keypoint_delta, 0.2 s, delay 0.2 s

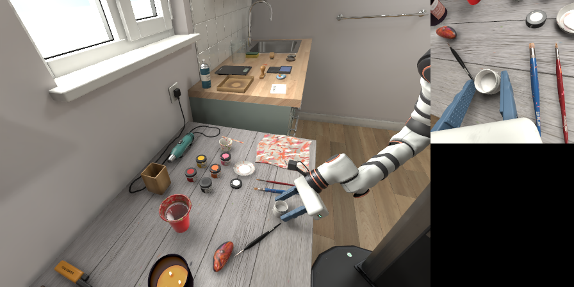R 165 566 409, -76 65 -2, -2 0 100, 58. Camera 1345, -5 60 80, 100 9 0

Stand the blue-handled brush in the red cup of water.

R540472519492497553507498494
